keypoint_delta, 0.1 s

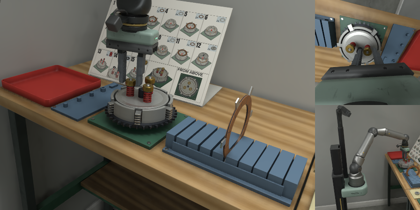R -45 267 701, 0 100 0, -95 0 30, 32. Camera 372, 3 43 90, 100 -7 0

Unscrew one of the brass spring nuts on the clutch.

R500500500470500510530500490
